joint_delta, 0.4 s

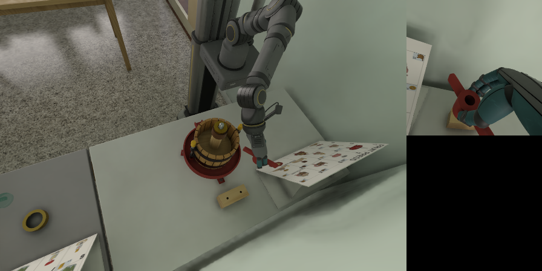R joints -4 41 -49 84 74 48 -41, 589 -199 278, 14 31 -94, 92 -40 0, 30, tips 13 16 104, 20 60 105, 5 58 105. Torso joints 576. Base. Camera 693 -522 832, -39 28 -88, 40 91 11

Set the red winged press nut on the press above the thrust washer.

R620418493488439708352486t502523494i499490498m499489496 B500500500
